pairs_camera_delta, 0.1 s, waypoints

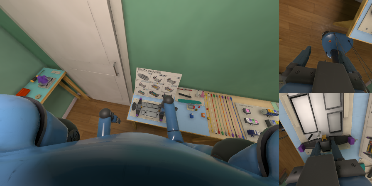R 216 167 893, 0 50 87, 19 -85 49, 38. L -224 247 806, 0 49 87, 99 9 -5, 94. Base. Camera 1727, 0 -50 -87

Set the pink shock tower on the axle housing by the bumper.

R: position x=+7 y=-14 z=-23 rotation rx=-0.1 ry=-0.3 rz=-0.4 grip=+1 | L: position x=+1 y=+0 z=+0 | base forward=+0 left=+0 turn_left=+0.0
